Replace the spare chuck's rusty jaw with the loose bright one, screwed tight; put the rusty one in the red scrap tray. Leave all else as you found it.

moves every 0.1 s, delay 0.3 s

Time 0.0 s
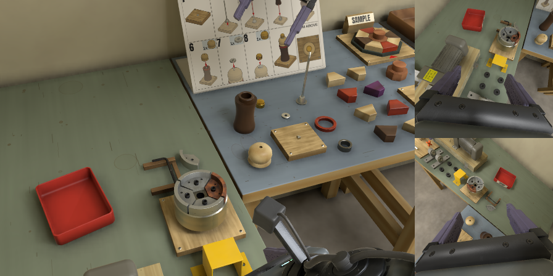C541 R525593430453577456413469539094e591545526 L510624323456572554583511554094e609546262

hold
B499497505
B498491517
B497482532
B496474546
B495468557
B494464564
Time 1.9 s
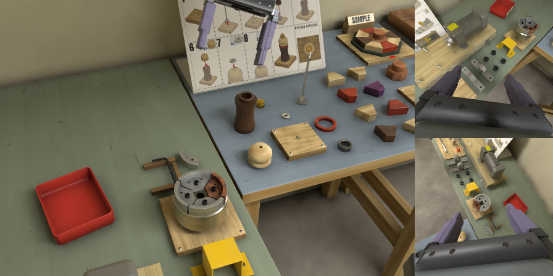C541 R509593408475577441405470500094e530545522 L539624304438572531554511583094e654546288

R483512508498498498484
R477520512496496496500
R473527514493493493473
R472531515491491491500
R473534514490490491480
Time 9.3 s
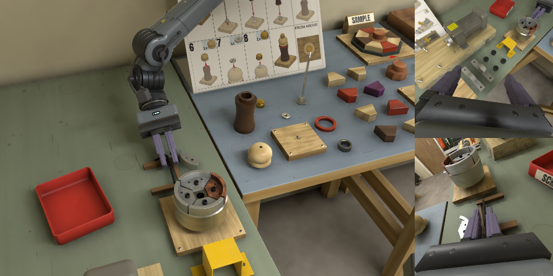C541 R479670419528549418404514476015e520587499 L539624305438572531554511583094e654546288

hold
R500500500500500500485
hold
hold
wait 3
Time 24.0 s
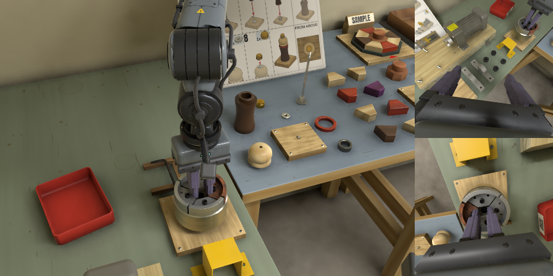C541 R497654385499600500405499468017e505559453 L539624305438572531554511583094e654546288

R493500519
R497499515
R503500505
R505500495
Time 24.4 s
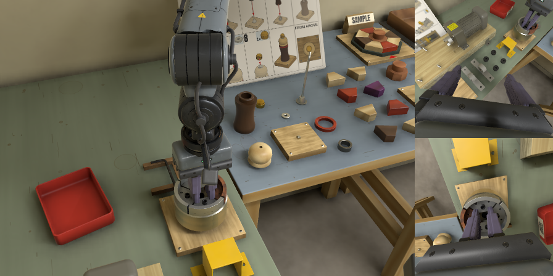C541 R497654384500600500405500467018e505560452 L539624304438572531554511583094e654546288

R507500490
R508500486
R508501486
R504501490
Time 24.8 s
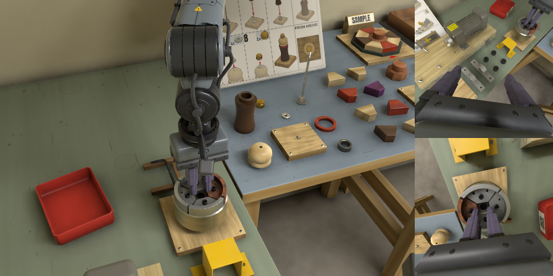C541 R496654388499600500405499468018e505560456 L539624305438572531554511583094e654546288

R500501497
R496501509
R493500518
R497500514
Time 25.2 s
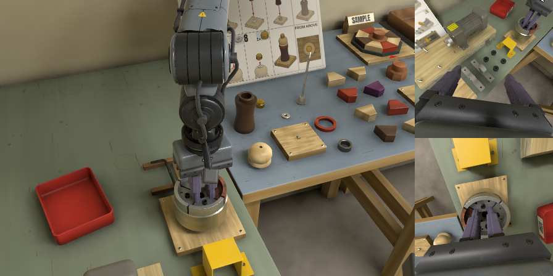C541 R498654383500600500405500467018e505560451 L539624304438572531554511583094e654546288

R503500505
R505500496
R507500490
R508500486
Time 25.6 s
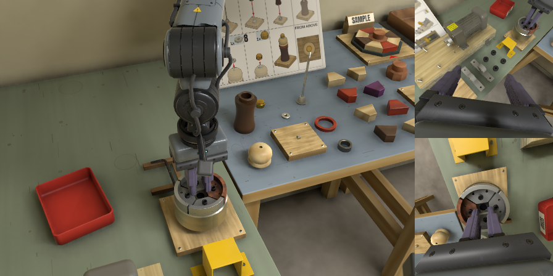C541 R496654388500600500405500468018e505560456 L539624305438572531554511583094e654546288

R508500485
R504501490
R500501496
R495501509
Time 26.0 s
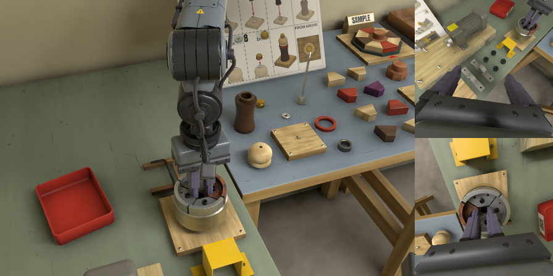C541 R497654385499600500405499468018e505560453 L539624305438572531554511583094e654546288

R493500518
R497500515
R503500505
R506500495
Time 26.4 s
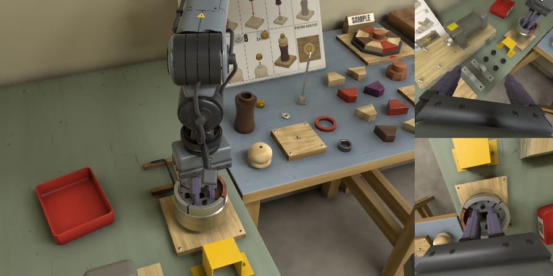C541 R497654386500600500405500467018e505560455 L539624304438572531554511583094e654546288

R507500490
R508500486
R508500486
R504500490
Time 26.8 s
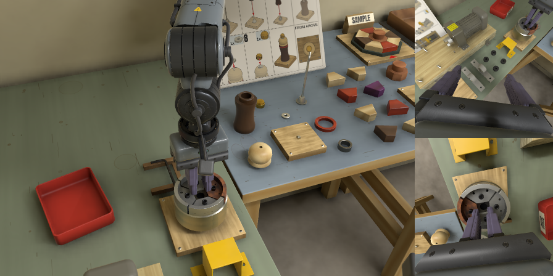C541 R496654388499600500405499468017e505560456 L539624305438572531554511583094e654546288

R500501496
R496501509
R493500518
R497500515
